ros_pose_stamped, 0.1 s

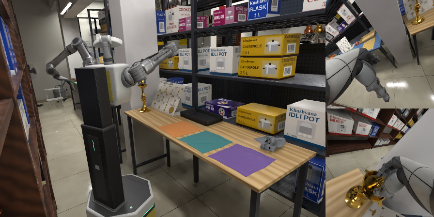R 565 131 277, 0 0 -100, 0 100 0, 37, tips 14 24 135, 26 78 136, 7 77 135, -11 44 71. L 99 653 269, 0 0 -100, -100 0 0, 104, tips 9 10 133, 25 -112 135, 7 -113 135, -11 -113 131. Base. Camera -986 -1153 597, 79 54 -28, 55 -83 -6
right_pose: {position: {x: 0.5650, y: 0.1311, z: 0.2772}, orientation: {x: 0.000, y: -1.000, z: -0.001, w: 0.000}}
right_gripper: {position: 0.0375}
right_thumb: {thumb_x: 0.0141, thumb_y: 0.0239, thumb_z: 0.1345}
right_index: {index_x: 0.0257, index_y: 0.0777, index_z: 0.1357}
right_middle: {middle_x: 0.0069, middle_y: 0.0774, middle_z: 0.1354}
right_ring: {ring_x: -0.0107, ring_y: 0.0437, ring_z: 0.0709}
left_pose: {position: {x: 0.0990, y: 0.6525, z: 0.2691}, orientation: {x: 0.707, y: -0.707, z: 0.001, w: 0.001}}
left_gripper: {position: 0.1037}
left_thumb: {thumb_x: 0.0088, thumb_y: 0.0099, thumb_z: 0.1331}
left_index: {index_x: 0.0249, index_y: -0.1125, index_z: 0.1348}
left_middle: {middle_x: 0.0065, middle_y: -0.1125, middle_z: 0.1353}
left_ring: {ring_x: -0.0113, ring_y: -0.1132, ring_z: 0.1313}
base: {forward: 0.0000, left: 0.0000, turn_left: 0.000}

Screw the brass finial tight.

right_pose: {position: {x: 0.5655, y: 0.1308, z: 0.2767}, orientation: {x: -0.001, y: -1.000, z: -0.001, w: 0.001}}
right_gripper: {position: 0.0357}
right_thumb: {thumb_x: 0.0141, thumb_y: 0.0258, thumb_z: 0.1346}
right_index: {index_x: 0.0257, index_y: 0.0757, index_z: 0.1357}
right_middle: {middle_x: 0.0069, middle_y: 0.0781, middle_z: 0.1347}
right_ring: {ring_x: -0.0107, ring_y: 0.0437, ring_z: 0.0710}
left_pose: {position: {x: 0.0995, y: 0.6522, z: 0.2694}, orientation: {x: 0.707, y: -0.707, z: 0.000, w: 0.002}}
base: {forward: 0.0000, left: 0.0002, turn_left: 0.000}
